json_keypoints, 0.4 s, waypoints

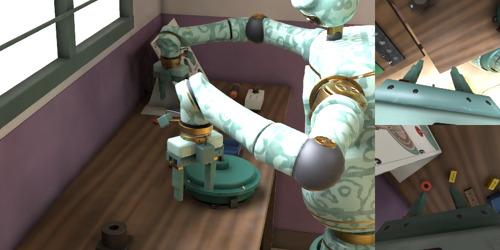R 612 -395 102, 0 -11 -99, -95 31 -3, 58. L 383 404 188, 1 1 -100, -68 -74 -1, 68. Base. Camera 172 1556 801, 18 -91 -37, -98 -20 1
{"right": {"points": [612.4, -381.3, 220.9, 649.3, -406.7, 103.0, 575.1, -382.8, 100.4]}, "left": {"points": [382.3, 403.2, 308.0, 353.5, 371.3, 187.6, 413.5, 436.4, 188.5]}, "base": [0.0, 0.0, 0.000]}

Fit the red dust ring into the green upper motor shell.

{"right": {"points": [646.0, -391.8, 200.4, 685.5, -406.8, 81.4, 607.1, -405.8, 81.1]}, "left": {"points": [383.0, 404.0, 308.1, 354.2, 373.3, 187.3, 414.1, 438.4, 188.9]}}
